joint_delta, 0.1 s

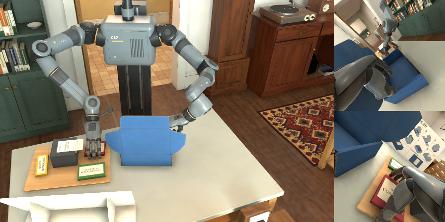R joints 78 58 -115 111 18 -45 108, 561 -123 819, 3 0 -100, 99 10 3, 96, tips 17 -17 120, 30 110 121, 6 111 122, -18 110 119. L joints 40 52 -26 84 103 -82 -65, 594 228 931, 2 -13 -99, -2 99 -14, 31, tips 17 -23 123, 26 -71 125, 6 -71 124, -13 -40 66. Torso joints 663. Base. Camera 1665 204 1829, -81 0 -58, 0 100 1

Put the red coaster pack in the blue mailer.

R499502500503499500500500t500505502i500496502m500496502r501495502 L477509518520518515544500t500500500i500500500m500500500r500500500 B500500500
